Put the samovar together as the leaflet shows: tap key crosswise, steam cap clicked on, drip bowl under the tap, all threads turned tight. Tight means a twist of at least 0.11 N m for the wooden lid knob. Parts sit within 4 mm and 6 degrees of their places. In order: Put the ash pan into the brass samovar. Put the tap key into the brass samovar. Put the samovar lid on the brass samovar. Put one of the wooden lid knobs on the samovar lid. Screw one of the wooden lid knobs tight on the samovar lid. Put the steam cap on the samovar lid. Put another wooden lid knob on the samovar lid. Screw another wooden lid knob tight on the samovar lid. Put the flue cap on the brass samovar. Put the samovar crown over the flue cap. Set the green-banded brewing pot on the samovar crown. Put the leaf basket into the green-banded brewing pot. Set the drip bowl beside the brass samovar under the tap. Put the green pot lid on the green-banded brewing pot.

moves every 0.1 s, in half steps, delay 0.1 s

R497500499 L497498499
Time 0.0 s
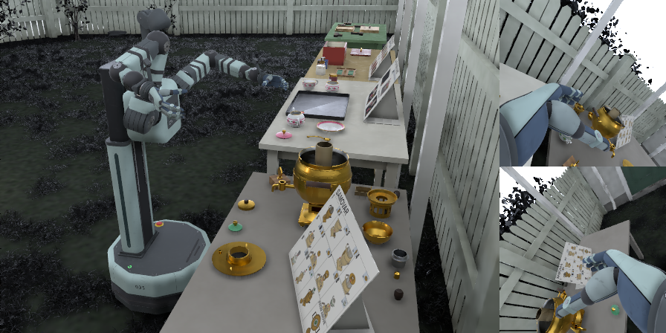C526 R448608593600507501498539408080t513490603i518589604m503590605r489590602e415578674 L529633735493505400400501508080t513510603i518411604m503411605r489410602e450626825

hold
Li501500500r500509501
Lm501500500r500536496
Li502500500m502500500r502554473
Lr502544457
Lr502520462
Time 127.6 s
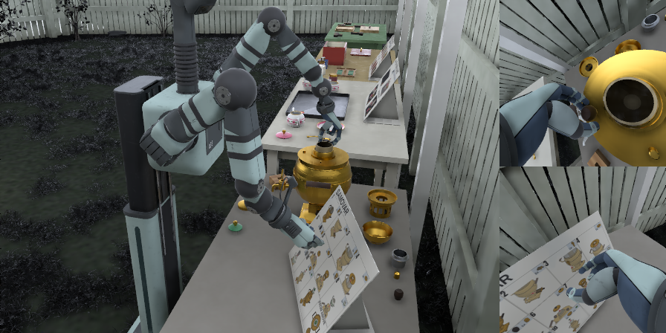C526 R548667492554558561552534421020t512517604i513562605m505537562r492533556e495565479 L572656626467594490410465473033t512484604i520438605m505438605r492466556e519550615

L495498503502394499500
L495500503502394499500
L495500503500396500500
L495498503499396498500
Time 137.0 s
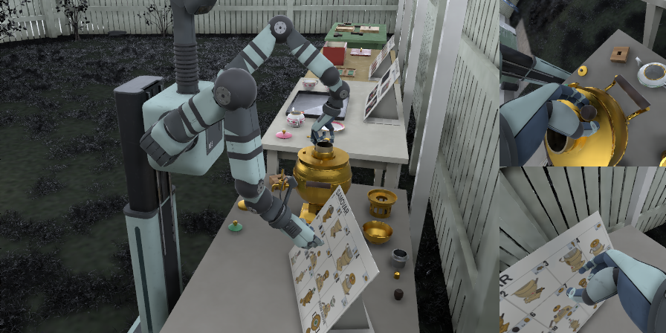C526 R548667492554558561552534421020t512517604i513562605m505537562r492533556e495565479 L572657625534594498594466494032t513484604i520438605m505438605r492466555e526558630

L497498499500504500500t500496500i500504500m500504500
L498498501500524500500t500501500i500504500m500504500
L498498504500550500500i500499500m500504500
L499498503499576498500t500493498i500502499m500502499
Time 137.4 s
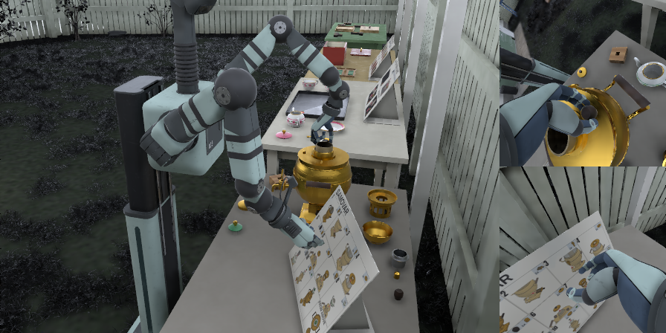C526 R548667493554558561552534421020t512517604i513562605m505537562r492533556e495565479 L571657625533594495593466487024t513480604i520442605m505443605r492466555e526558629

L500498504499594498500t502479494i499508498m500507497r500500498
L500498504500602500500t502474492i498512497m500509496e488486435
L502498503500604500500t502477492m500509496r500500497
L502498503500604500500i498514496m499510496
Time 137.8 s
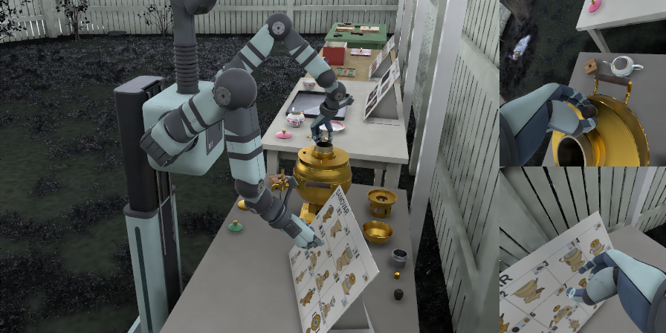C526 R548667492554558561552534421020t512517604i513562605m505537562r492533556e495565479 L571657625524594476566466433020t513477604i520442605m505445604r492466554e524554617

L502498503500604500500r500500498
L504498502498604501500r500500498
L503498501498604501500t501478492r500500498
L503498501497604499500
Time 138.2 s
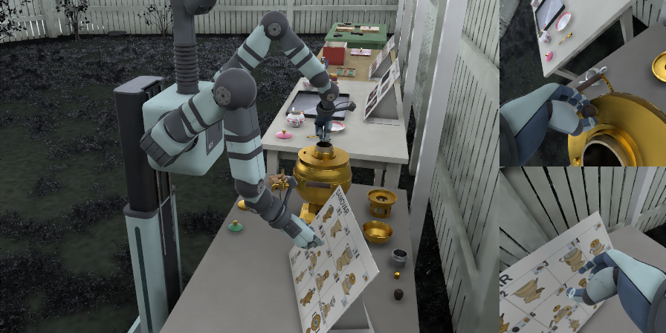C526 R548667492554558561552534421020t512517604i513562605m505537562r492533556e495565479 L572657625499594466500466406020t514476604i520442605m504446604r492466551e520552609

L502498499497606499500t501477491i498515495r500499498
L501498497500606500500t501476491m501510496
L501498497500604500500i498516495r500499498
L500498496498604501500t501475490
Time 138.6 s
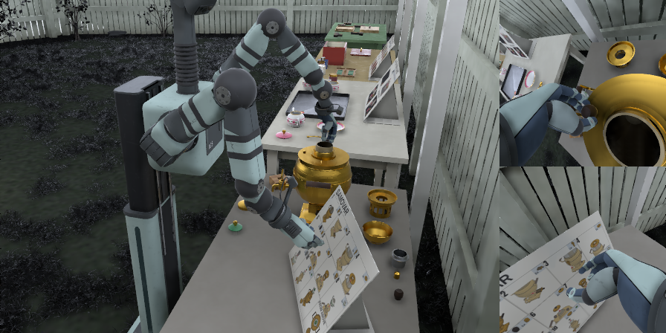C526 R548667493554558561552534421020t512517604i513562605m505537562r492533556e495565479 L572657626476594476433466434019t513476604i520442605m504446604r492466549e518550610

L499498494498604501500t501473489i498517495m500512496r500499499
L497498492498606501500t502470487i497518494m500513495r500499499
L496498493498606501500t503469486i497519494m500514494
L495498492498604501500e517512520
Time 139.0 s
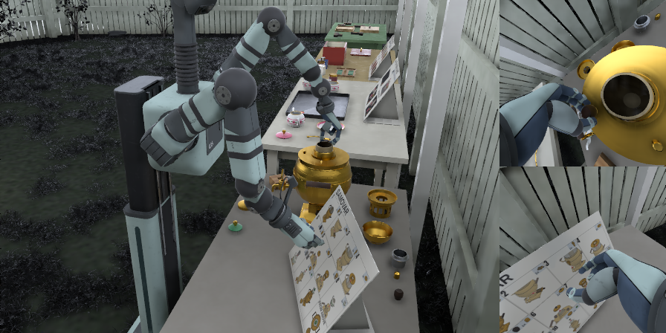C526 R548667493554558561552534421020t512517604i513562605m505537562r492533556e495565479 L572656626467594504406466509019t512476604i520443605m505445605r492464547e519550618

L493498493499602503500
L493500493499586503500
L494500494499564503500t504471487i497516494m499513494
L493498497501536502500t504472488m499512495
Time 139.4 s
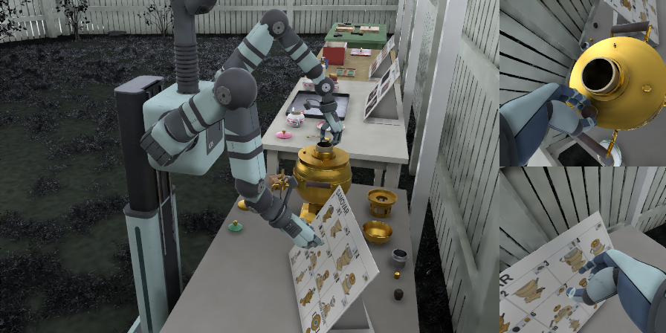C526 R548667493554558561552534421020t512517604i513562605m505537562r492533556e495565479 L572656625475594522429466562019t512477604i521444605m505445604r492464547e521552620

Li497515495m500511496
Lt504473489
Lt504472488
Lt503478492i498512496m500509496
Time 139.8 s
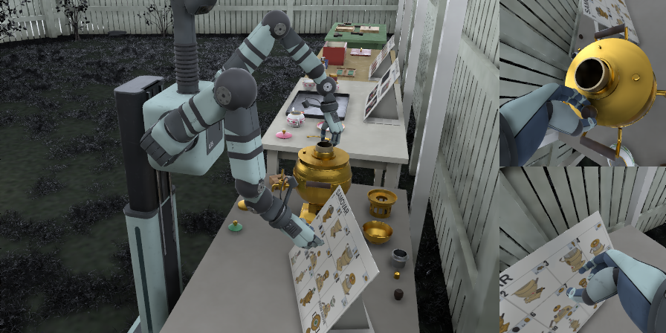C526 R548667493554558561552534421020t512517604i513562605m505537562r492533556e495565479 L572656625479594526440466573019t511477604i520443605m505445604r492464547e522553620

Lt501492498i500504499m500503499
Lt500501500i501500500m499500500
Li500499500m500499500
Lm500499500
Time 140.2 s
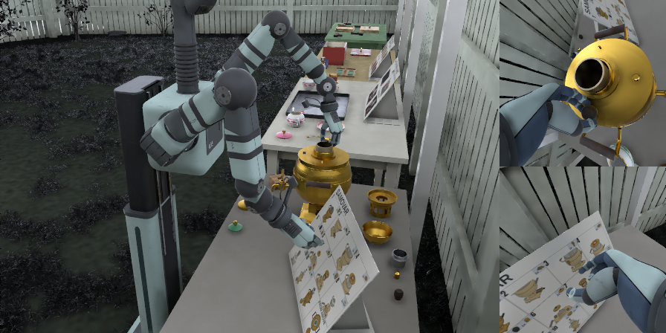C526 R548667493554558561552534421020t512517604i513562605m505537562r492533556e495565479 L572656625478594526440466573023t511479605i521442605m504445604r492464547e522553620

Lt500500499i499499500m500499500
Lt500502500i500497500m500497500
Lt501506500i500495500m500493500r500501502
Lm501492500r500501504
Lt501503500i500498500m501496500r500501504
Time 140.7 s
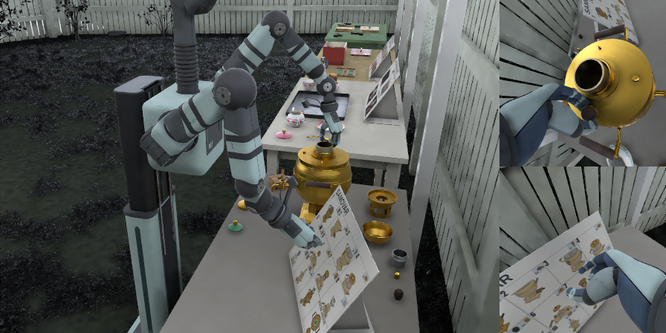C526 R548667492554558561552534421020t512517604i513562605m505537562r492533556e495565479 L572656625478594527440466572029t511482604i520439605m504441605r492464547e522553620

L498500501499496498500t501500500i500501500m501500501r500501505
L498500501499476498500i500501500r500501504
L499498503500452500500r500501504
L501498502500426500500r500500502
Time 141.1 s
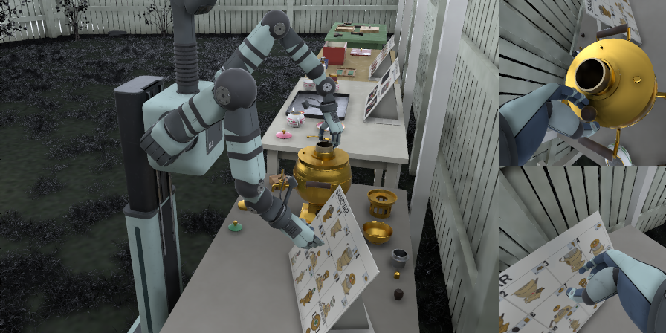C526 R548667493554558561552534421020t512517604i513562605m505537562r492533556e495565479 L572657625475594523432466565034t512484604i520438605m506437606r492466554e521552620

L500498504500406500500
L500498504502396499500
L499498506502396499500
L498498504502396499500
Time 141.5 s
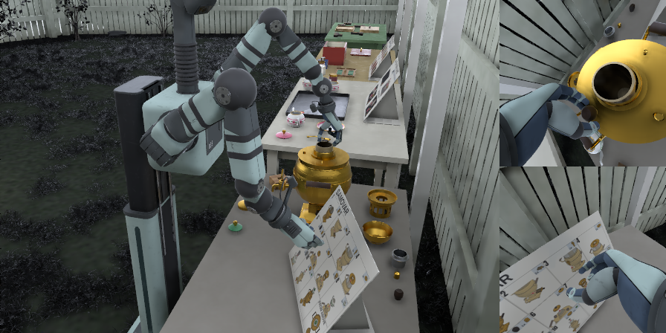C526 R548667493554558561552534421020t512517604i513562605m505537562r492533556e495565479 L572656625466594505407466514034t512484604i520438605m506438606r492466555e519551617

L498498504500396500500
L496500505500396500500
L494500506502394499500
L493498504502394499500
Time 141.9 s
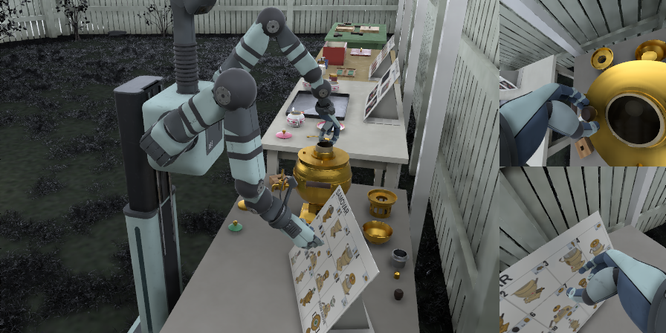C526 R548667492554558561552534421020t512517604i513562605m505537562r492533556e495565479 L572656625472594480424465445034t513484604i520438605m506438606r492466555e518550611

L495498503500396500500
L494498501500396500500
L494500501502396499500
L493500500502396499500
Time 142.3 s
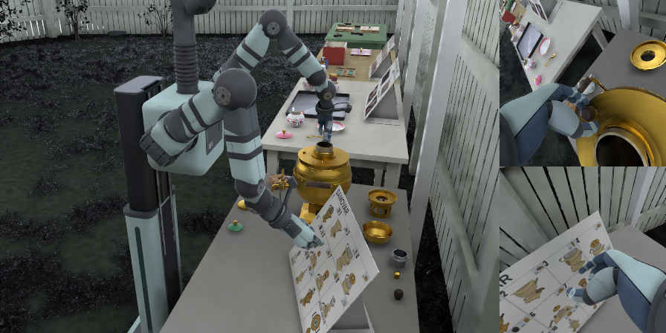C526 R548667492554558561552534421020t512517604i513562605m505537562r492533556e495565479 L572656626498594466494466406034t513484604i520438605m506438606r492466555e520552610

L493500500500394500500
L494498499500396500500
L494500499502396499500
L495500496502396499500
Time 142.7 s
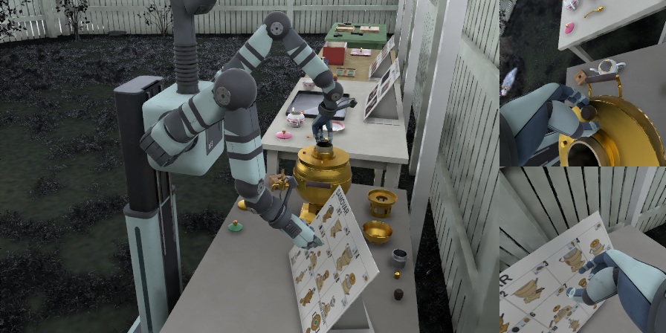C526 R548667492554558561552534421020t512517604i513562605m505537562r492533556e495565479 L572656625520594472555466424033t513484604i520438605m506438606r492466555e523554616

L495500496500398500500
L496498498500414500500
L496498498500436500500
L496500498500466500500
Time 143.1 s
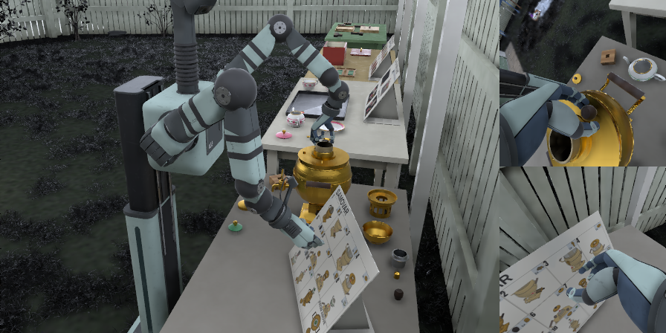C526 R548667492554558561552534421020t512517604i513562605m505537562r492533556e495565479 L572656625533594492592466479033t513484604i520438605m506438606r492466555e526557628

hold
hold
L500498500500500500500
hold
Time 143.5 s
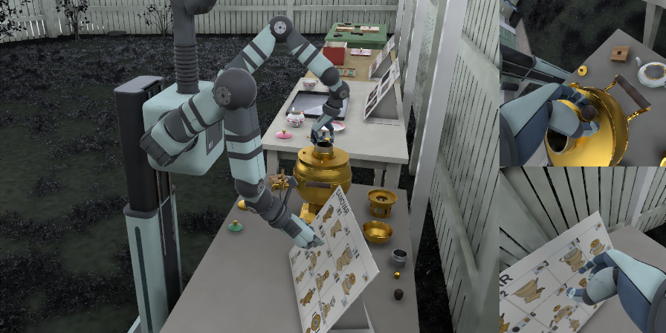C526 R548667492554558561552534421020t512517604i513562605m505537562r492533556e495565479 L571657625534594497594466494033t513484604i520438605m506438606r492466555e526558631

hold
L496498500t500499500i500502500m500502500
L494498501t500495500i500505500m500506500
Lt500492500i500505500
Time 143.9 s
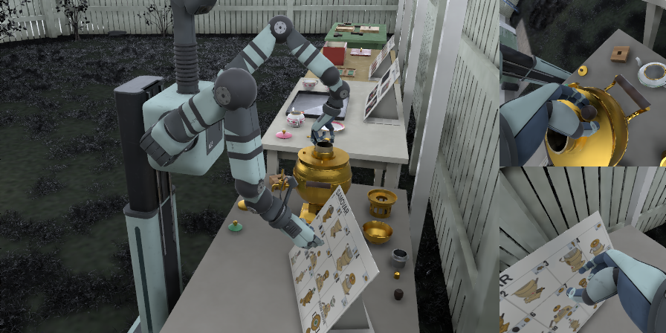C526 R548667493554558561552534421020t512517604i513562605m505537562r492533556e495565479 L571656625534594497594466494032t513483604i520439605m506439606r492466555e526558631

L498500501502504499500t500496500i500505500m500506500
L498500501500524500500t500501500i500505500m500505500
L498498501500548500500t501494498i499503499m500504498e500490458
L499498503500574500500t502479494i499508498m499509496r500500498
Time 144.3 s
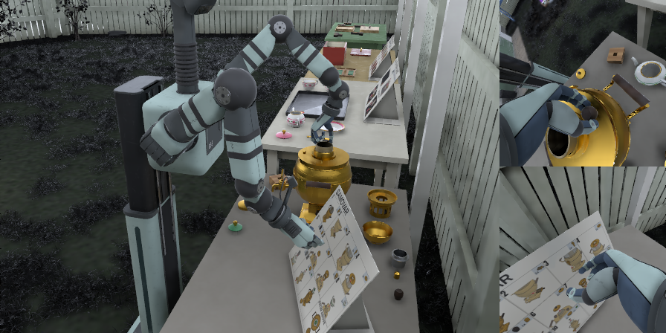C526 R548667493554558561552534421020t512517604i513562605m505537562r492533556e495565479 L571657625533594493592466482024t513481605i520444606m506444606r492466555e526558629

L500498504499594498500t503467487i498513495m499513493
L500498504499604498500t503466485i498515494m499514493r500500497
L500498504500604500500t502467485i498517494m499515493
L502498503500604500500t502467485r500500498
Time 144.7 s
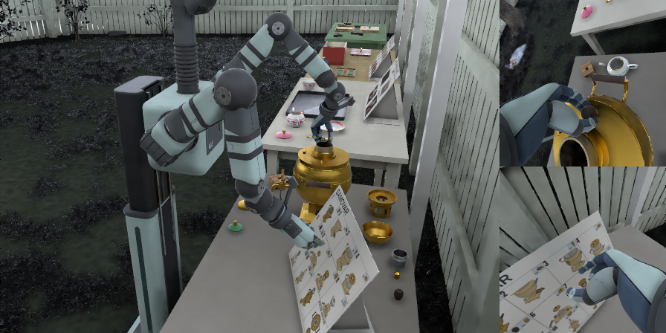C526 R548667492554558561552534421020t512517604i513562605m505537562r492533556e495565479 L572657625522594474559466427019t514477604i520445605m505446604r492466553e524554617

L502498503498604501500m500515494r500500498
L503498501497604499500r500500498
L503498501497604499500t502469486m501513495r500500498
L504498500497606499500t501470487i497516495r500500498e491494489
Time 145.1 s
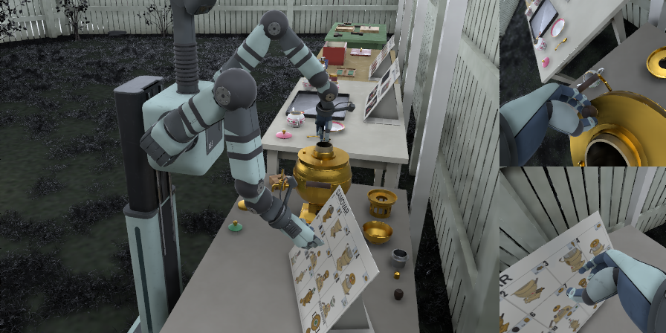C526 R548667492554558561552534421020t512517604i513562605m505537562r492533556e495565479 L572657626497594466491466406019t514477604i521444605m504446605r492466550e520552610

L503500498500606500500t501472488m501512495r500499498
L502500496500604500500t501473489i497515495m501511495
L500500496498604501500t501474490i497514495m501511496r500499499
L500500496497604502500t500476491m501510496r500499499
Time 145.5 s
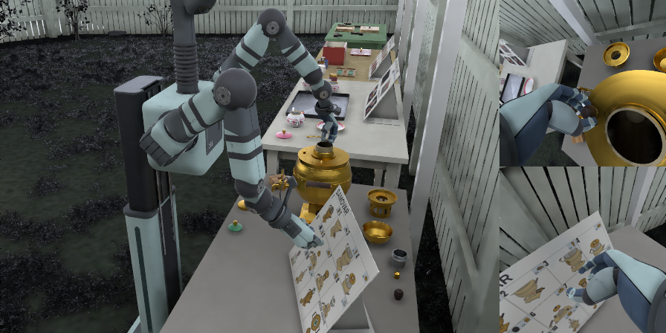C526 R548667492554558561552534421020t512517604i513562605m505537562r492533556e495565479 L572656626474594479427467440019t513477604i521444605m504446605r492465548e518550609

L499500494498604501500i497513496
L496500493498604501500t500477491r500499499
L496500493498604501500
L494500494499606503500t502476491
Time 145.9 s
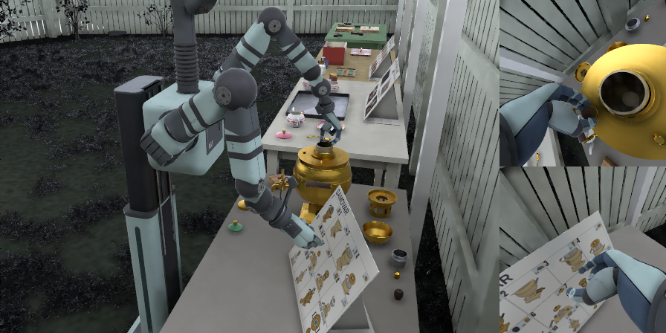C526 R548667493554558561552534421020t512517604i513562605m505537562r492533556e495565479 L572656625467594503406466508020t512477604i520444605m505445605r492464547e519550615

L494500494499602503500t503474490i498514495m500512495
L494500494498584501500t503473489i498515495
L493500497498564501500
L494500499501536502500i497514495
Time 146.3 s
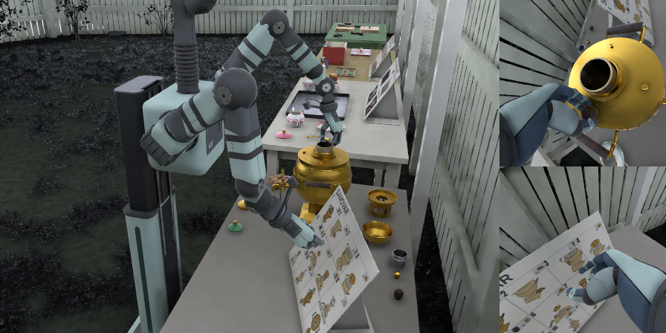C526 R548667493554558561552534421020t512517604i513562605m505537562r492533556e495565479 L572657625476594523432467566019t511477604i521445605m505445605r492464547e521552620

hold
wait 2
Lt503479493i498511497m500509497
Lt501492498i499504499m500503499
Lt500501500i500499500m500499500
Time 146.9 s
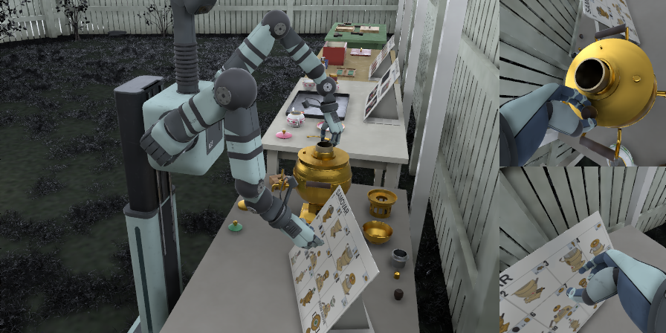C526 R548667493554558561552534421020t512517604i513562605m505537562r492533556e495565479 L572657625478594526440466572020t511478604i521445605m505445604r492464547e522553621

hold
L496500500500500500500i500499500m500499500
Lt500500499i500499500m500499500
L498498501t500502500i500497500m500497500
Lt501506500i500494500m500494500r500501502
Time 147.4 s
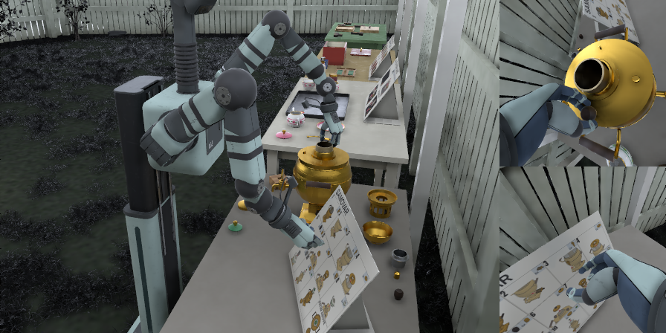C526 R548667492554558561552534421020t512517604i513562605m505537562r492533556e495565479 L572657625478594526440466572024t511480604i521443605m505443605r492464547e522553621

Lt501505500i499495500m500494500r500501504
Lt501502500i499498500m500497500r500501505
L497498499500496500500t501500500r500501505
L498498501499478498500m500501500r500501504
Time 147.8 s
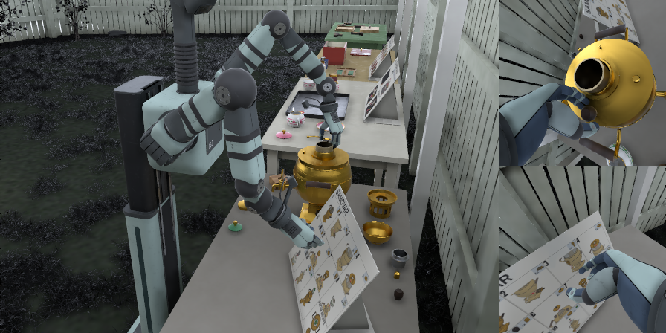C526 R548667492554558561552534421020t512517604i513562605m505537562r492533556e495565479 L572657625478594526440466572035t512485604i520438605m505437605r492465550e522553621

L499498503499458498500r500501503
L499498503498436497500
L499500503500418496500r500500501
L498498504500410496500
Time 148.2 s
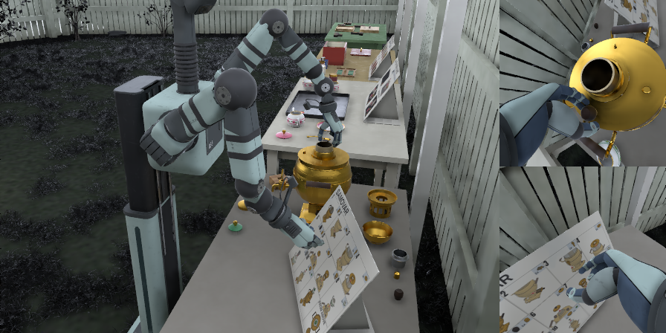C526 R548667493554558561552534421020t512517604i513562605m505537562r492533556e495565479 L572657625472595517421467551033t512484604i520438605m505438605r492466555e521552621

L498498504500408496500
L498498504501410494500
L498498504501410494500
L498498504501410494500
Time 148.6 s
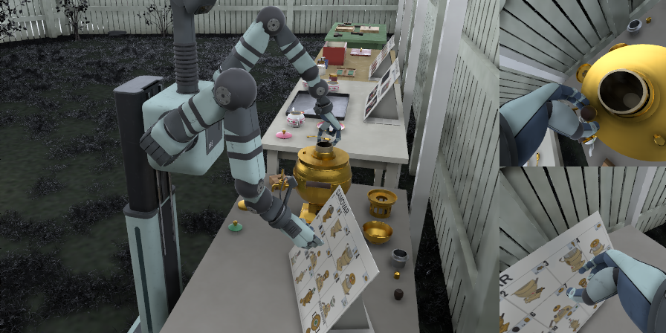C526 R548667492554558561552534421020t512517604i513562605m505537562r492533556e495565479 L572657625470595497405470490033t512484604i520438605m505438605r492466555e518549615

L498498504504408495500
L495498503504408495500
L494498501504408495500
L494500501503408498500
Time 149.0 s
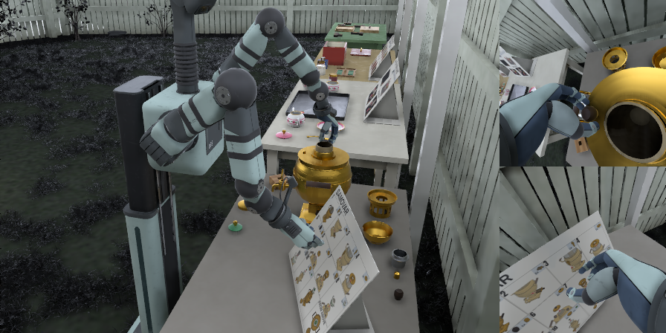C526 R548667492554558561552534421020t512517604i513562605m505537562r492533556e495565479 L572656626483597480438474426033t512484604i520438605m505438605r492466555e517550604

L497500502503410498500
L497500502506410499500
L496498500506408499500
L494498499504410500500
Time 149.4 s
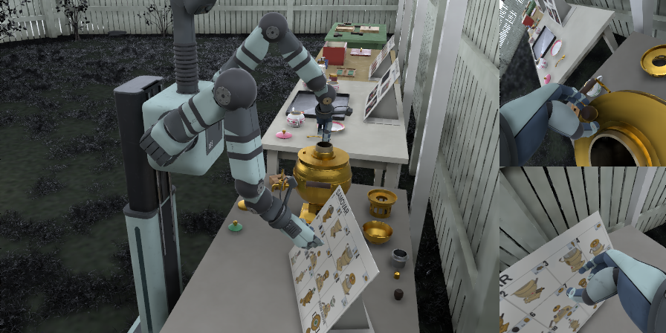C526 R548667492554558561552534421020t512517604i513562605m505537562r492533556e495565479 L572657626497597477490477403033t512484604i520438605m505438605r492466555e520553602

L496500500504410500500
L496500500504410502500
L497500499504408502500
L497500499504408502500
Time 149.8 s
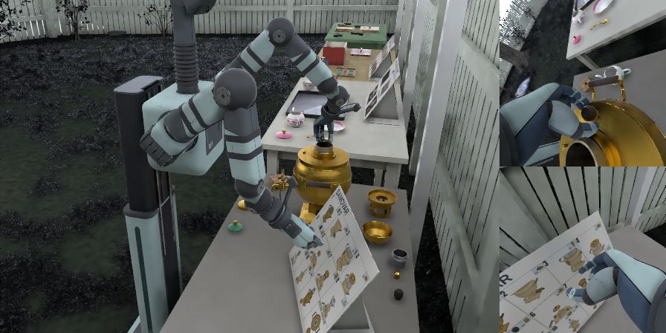C526 R548667492554558561552534421020t512517604i513562605m505537562r492533556e495565479 L572656625511598483553480418033t512484604i520438605m505438605r492466555e526557606

L496500498503410505500
L497500499503410505500
L499500498502412503500
L499500498499426503500
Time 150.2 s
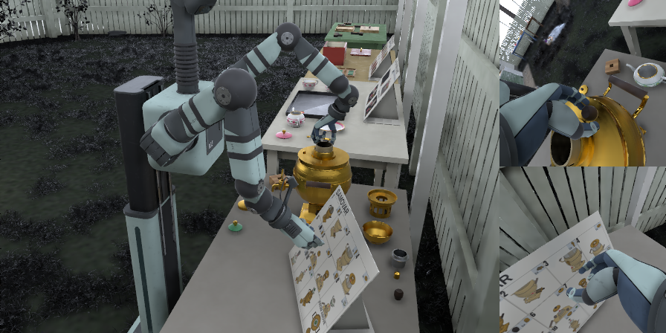C526 R548667492554558561552534421020t512517604i513562605m505537562r492533556e495565479 L572657625515599497596485478033t512484604i520438605m505438605r492466555e533564622

L497498499499446503500
L496498500501470502500
L497498499
hold
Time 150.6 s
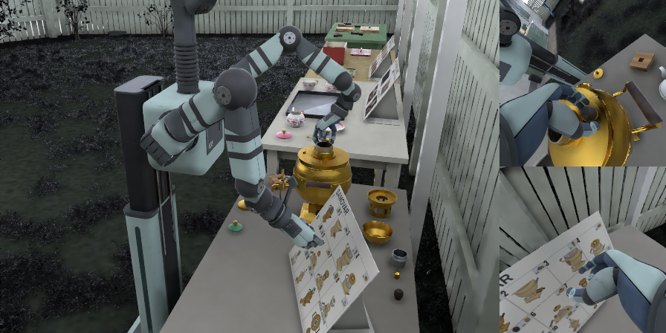C526 R548667493554558561552534421020t512517604i513562605m505537562r492533556e495565479 L572657625514599502598486512033t512484604i520438605m505438605r492466555e534566629

hold
Lt500499500i500502500
Lt500495500i500505500m500504500
Lt500492500m500508500
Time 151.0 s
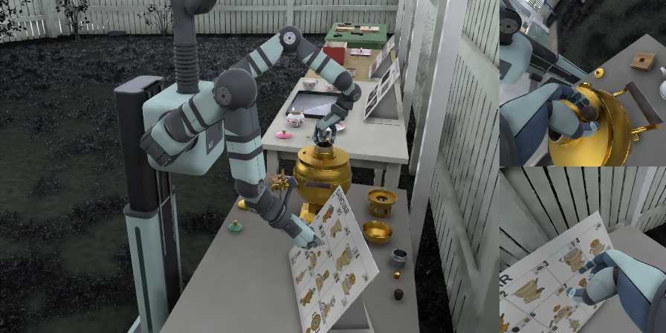C526 R548667492554558561552534421020t512517604i513562605m505537562r492533556e495565479 L572657625514599502598486512032t512484604i520439605m505438605r492466555e534566629

Li500505500m500506500
Lt500497500i500505500m500504500
Lt501500500i500501500m500499500
Lt501488497i499506498m500505498r500500499
Lt503475491i498512496m500511496r500500497
Lt502475491m500511496
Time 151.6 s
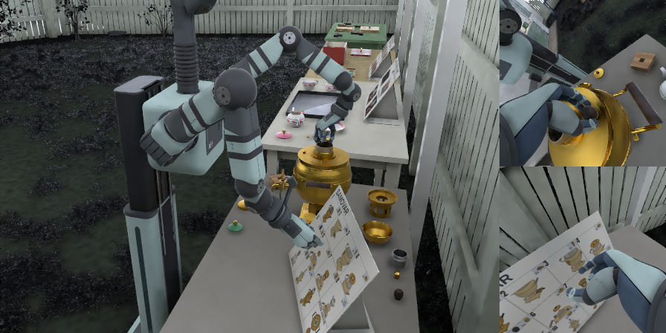C526 R548667493554558561552534421020t512517604i513562605m505537562r492533556e495565479 L572656625514599502598486511021t513478604i520444605m505444605r492466555e534566629

Li498512496
L497500499500504500500m500511496r500500498
L497500499500524500500t502476491i498513496r500500498
L498500501499548498500t502475491m499511496r500500498
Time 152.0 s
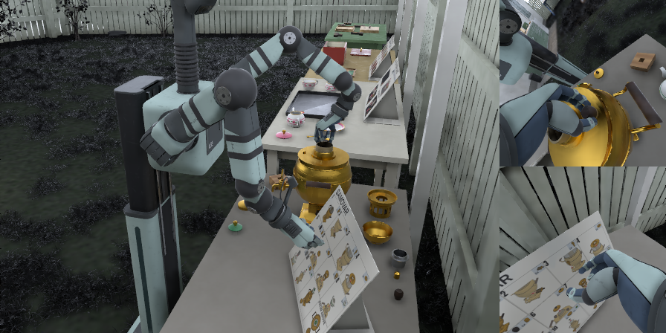C526 R548667493554558561552534421020t512517604i513562605m505537562r492533556e495565479 L572657625514599502599486510018t513476604i520445605m505446604r492466552e534566628

L498500501499576498500t503473489i498514495m499512495r500500498
L498500501500596500500t503472488i498515495m499513495r500500498
L498500501500604500500t503470486i497516494m500514494r500499498
L501500502500602500500
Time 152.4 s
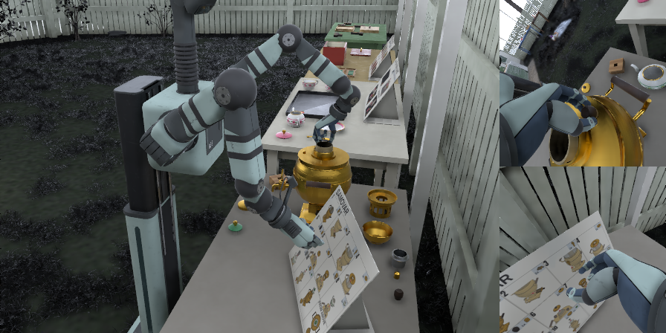C526 R548667492554558561552534421020t512517604i513562605m505537562r492533556e495565479 L572657625513599494590486460018t513476604i521445605m505446604r492466549e532563614

L501498502500584500500t503471487r500499499e474484439
L498498501500564500500t503472488i498515495r500499499
L498500501499536498500t502473489m499513495
Lt501474489i498514495m499512495
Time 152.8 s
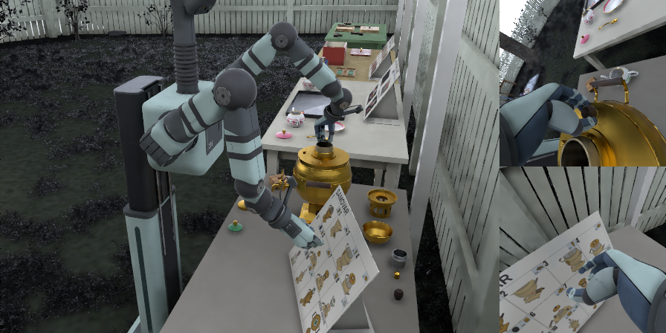C526 R548667492554558561552534421020t512517604i513562605m505537562r492533556e495565479 L572657625507599488549487414018t513476604i520445605m506446605r492465548e526559601

Lt501475490m499511495
Lt500476491i498513496m499511496
L498500501498504501500t500477491i498512496m500510496
L498500501498522501500
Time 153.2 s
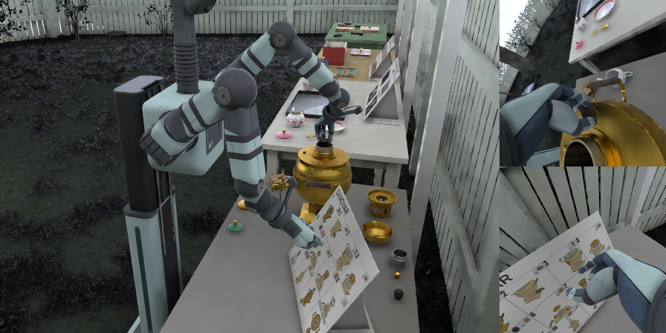C526 R548667492554558561552534421020t512517604i513562605m505537562r492533556e495565479 L572657625507599488544486411018t514476604i520445605m505446604r492464547e526558600

L498500501500542500500
L498500501500552500500
L498500501500550500500
L500500500499532498500t498475490i498514495m500511495
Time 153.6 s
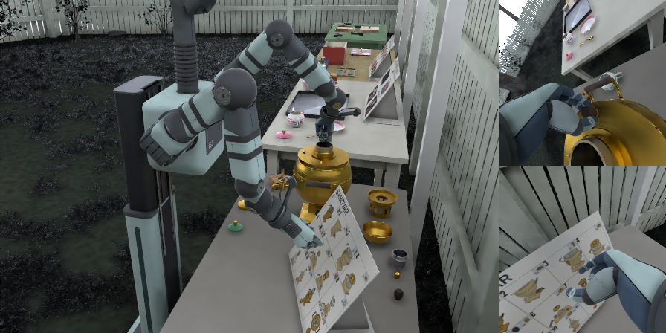C526 R548667492554558561552534421020t512517604i513562605m505537562r492533556e495565479 L572657625502599486520486403018t515476604i520444605m505446605r492464547e523557598

Lt497474489i498515495
L498500501t497473489i498516495m499511495
L498500501500500500500t497472488m499512495
Lt498478492i498512496m500509496
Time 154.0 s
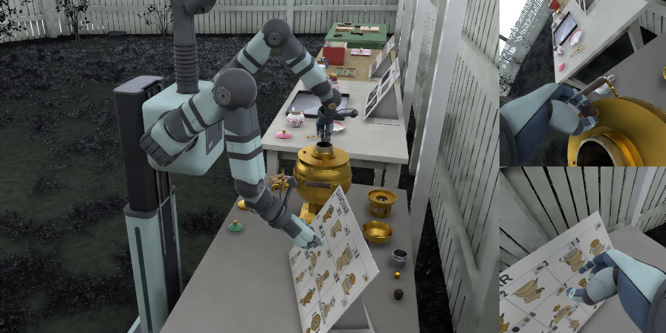C526 R548667492554558561552534421020t512517604i513562605m505537562r492533556e495565479 L572657625501599486506486401018t515476604i520444605m504447604r492464547e522556597

Lt500493498i499504499m501503499
Lt501501500i500499500m501500500
Lm501499500
Lt500501500i500499500m500499500
